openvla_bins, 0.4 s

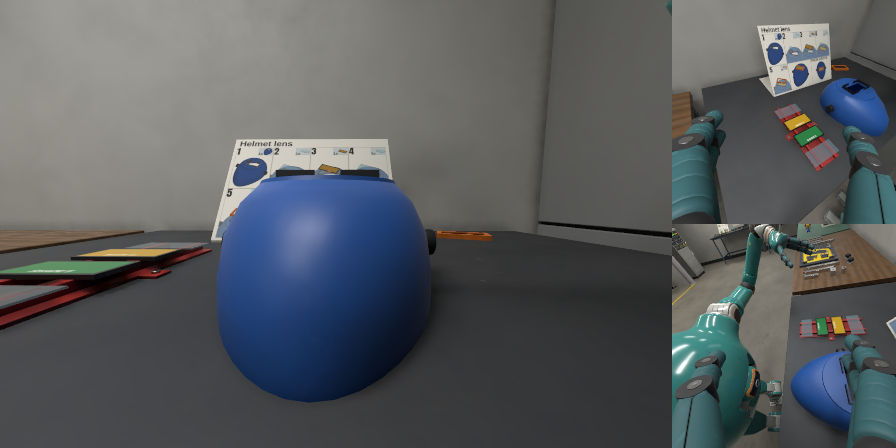R 35 -258 120, -83 54 -14, -11 9 99, 126, tips 0 -75 146, 12 74 147, -12 74 147. L -451 -190 141, 50 38 78, 84 3 -55, 126, tips 0 75 145, 12 -74 147, -12 -74 147. Base. Head -10 5. Camera 87, 0 -100 -9

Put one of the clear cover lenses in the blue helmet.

91 145 148 142 120 117 255 128 128 128 128 128 128 128 128 128 128 128 128 128 128 128 255 128 128 128 128 128 128 128 128 128 128 128 128 128 128
